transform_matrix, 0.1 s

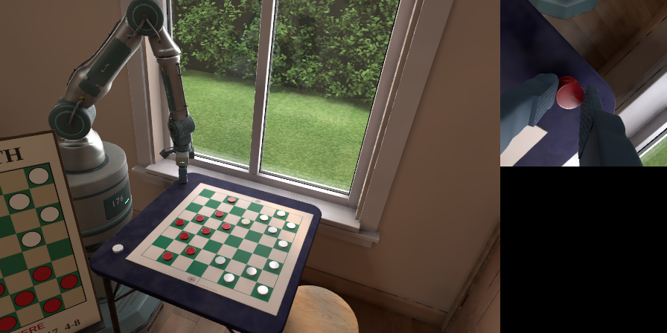R 308 227 742, -11 21 -97, -41 88 24, 29. Base. Camera 856 -853 1484, -21 84 -50, 96 28 7
matrix: -0.907 -0.408 -0.109 0.308 -0.422 0.882 0.209 0.227 0.011 0.236 -0.972 0.742; gripper: 0.029
base: 0.000 0.000 0.000

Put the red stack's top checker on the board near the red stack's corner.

matrix: -0.906 -0.408 -0.109 0.308 -0.422 0.882 0.209 0.227 0.011 0.235 -0.972 0.760; gripper: 0.019
